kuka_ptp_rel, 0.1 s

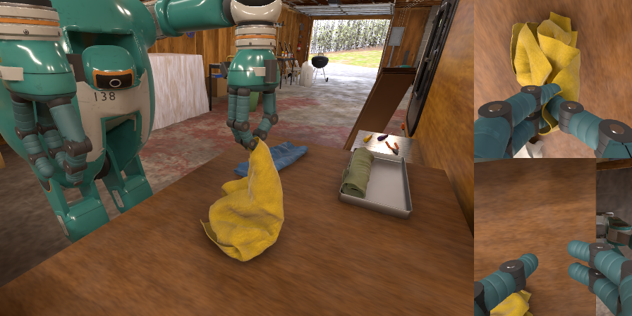R joints 85 80 -69 119 98 -86 -121, 392 -263 988, -1 0 -100, -100 1 1, 26, tips 0 -22 146, 12 21 147, -12 21 147. L joints 102 24 -78 64 -86 85 129, 539 -33 984, 7 -3 -100, 37 93 -1, 0, tips 0 2 144, 12 -1 147, -12 -1 146. Torso joints 481. Base. Camera 725 -394 1138, -47 78 -41, 85 53 3

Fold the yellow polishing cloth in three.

R: GRIP(26.3)
L: PTP_REL {A1 -0.82, A2 -0.71, A3 -0.68, A4 -1.73, A5 -0.93, A6 -0.93, A7 -1.43}
